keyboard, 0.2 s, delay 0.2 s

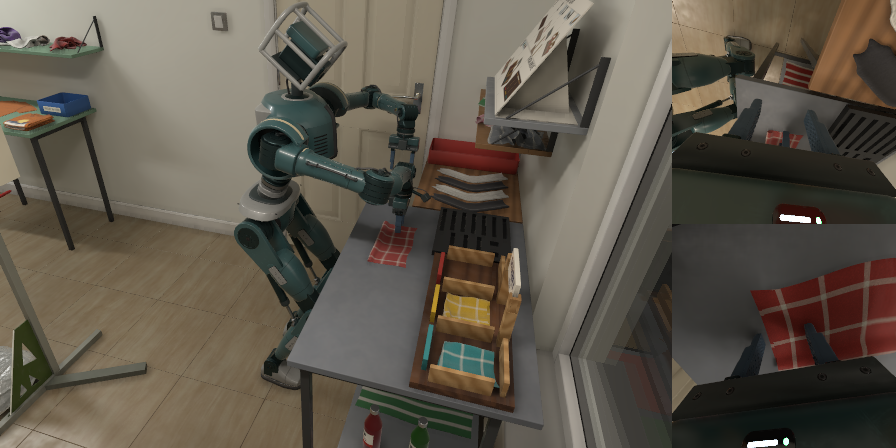R 243 851 1387, 0 100 -2, -28 -2 -96, 56. L 264 726 1609, -5 99 -16, 96 0 -29, 60. Base. Camera 1629, 1 52 85, 100 -2 0

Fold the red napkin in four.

R> f3
